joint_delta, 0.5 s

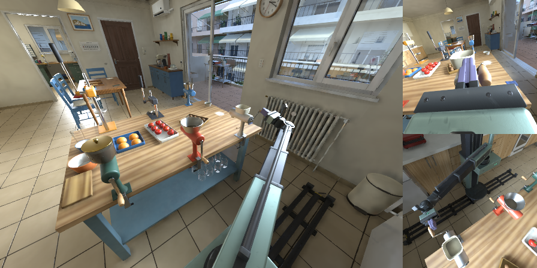R joints 71 192 197 106 -71 -95, 485 -746 1059, 96 -1 26, -1 -100 0, 0. Torso joints 541. Base. Camera 27 118 1442, 68 -49 -55, -58 -81 0

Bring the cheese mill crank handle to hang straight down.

R509524524226497590501 B500500500
